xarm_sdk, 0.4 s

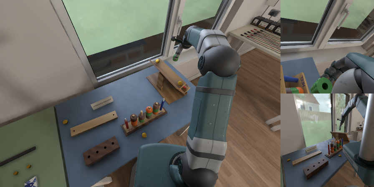R 747 18 1008, -7 20 -98, 95 -28 -12, 31, tips 15 23 124, 24 70 125, 6 69 125. Base. Camera 12 183 1530, 58 8 -81, 13 -99 0
arm.set_servo_cartesian([747.4, 18.1, 1008.5, -172.8, -9.9, 72.6])
arm.set_gripper_position(277)
arm.move_thumb(15.1, 23.4, 124.1)
arm.move_index(23.9, 70.2, 125.3)
arm.move_middle(6.3, 69.1, 125.2)
base.move(0.0, 0.0, 0.0)

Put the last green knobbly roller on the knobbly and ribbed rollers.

arm.set_servo_cartesian([660.5, 67.1, 1037.9, -172.2, -9.6, 77.0])
arm.set_gripper_position(145)
arm.move_thumb(16.4, 41.7, 119.8)
arm.move_index(22.7, 60.6, 123.2)
arm.move_middle(6.5, 59.5, 122.1)
base.move(0.1, 0.0, 0.0)
